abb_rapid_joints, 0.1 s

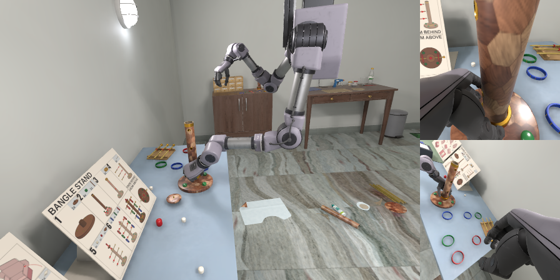R joints 25 36 125 64 -104 -9, 479 -300 1173, 0 0 -100, 71 71 0, 24, tips 15 27 124, 22 66 125, 5 66 125, -11 40 66, -27 37 59. L joints 3 1 84 19 -46 26, 517 213 811, 12 -54 -83, -93 -36 10, 34, tips 15 -13 124, 23 -79 126, 5 -45 63, -12 -42 56, -28 -40 51. Torso joints 564. Base. Camera 111 1138 1380, 30 -88 -36, -95 -29 -7
T_ROB_R: MoveAbsJ [25.3,35.9,125.1,64.3,-104.0,-8.7], vmax, fine, tool0;
T_ROB_R: g_MoveTo 23.7;
T_ROB_R: Set_thumb [15.2,27.3,124.2];
T_ROB_R: Set_index [22.2,66.1,125.5];
T_ROB_R: Set_middle [5.0,65.9,125.4];
T_ROB_R: Set_ring [-11.3,40.3,65.9];
T_ROB_R: Set_little [-27.0,37.5,59.4];
T_ROB_L: MoveAbsJ [2.6,1.3,83.9,19.0,-45.5,26.3], vmax, fine, tool0;
T_ROB_L: g_MoveTo 34.1;
T_ROB_L: Set_thumb [15.0,-12.8,124.5];
T_ROB_L: Set_index [23.4,-79.1,125.6];
T_ROB_L: Set_middle [5.0,-44.7,62.9];
T_ROB_L: Set_ring [-11.7,-42.1,56.5];
T_ROB_L: Set_little [-27.6,-39.5,51.1];
Set_torso [563.7];
Set_base [0.0,0.0,0.0];

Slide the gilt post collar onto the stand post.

T_ROB_R: g_MoveTo 23.8;
T_ROB_R: Set_thumb [15.3,27.3,124.3];
T_ROB_R: Set_index [21.7,66.3,125.5];
T_ROB_R: Set_middle [5.0,65.4,125.5];
T_ROB_R: Set_ring [-11.4,40.3,66.0];
T_ROB_R: Set_little [-27.1,37.4,59.5];
T_ROB_L: MoveAbsJ [3.2,1.3,80.1,19.7,-42.5,25.1], vmax, fine, tool0;
T_ROB_L: g_MoveTo 18.6;
T_ROB_L: Set_thumb [16.1,-24.5,123.5];
T_ROB_L: Set_index [22.5,-67.1,124.5];
T_ROB_L: Set_middle [5.0,-44.8,62.8];
T_ROB_L: Set_ring [-11.6,-42.1,56.4];
T_ROB_L: Set_little [-27.4,-39.6,51.0];
Set_base [0.0,0.1,0.0];
